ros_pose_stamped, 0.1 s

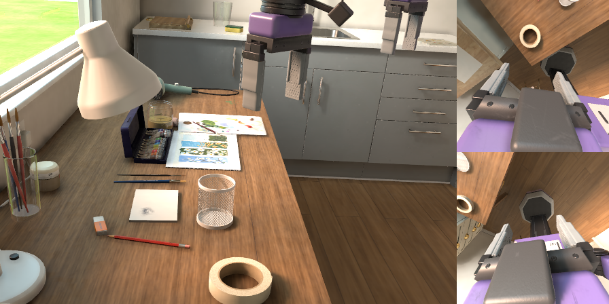R 359 4 398, 0 0 -100, 0 -100 0, 94. L 350 445 359, 0 0 -100, 0 -100 0, 94. Camera -73 1011 548, 62 -69 -38, -72 -69 6
right_pose: {position: {x: 0.3586, y: 0.0041, z: 0.3982}, orientation: {x: -1.000, y: 0.000, z: 0.000, w: 0.000}}
right_gripper: {position: 0.0940}
left_pose: {position: {x: 0.3496, y: 0.4455, z: 0.3589}, orientation: {x: -1.000, y: 0.000, z: 0.000, w: 0.000}}
left_gripper: {position: 0.0940}

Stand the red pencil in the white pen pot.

left_gripper: {position: 0.0870}
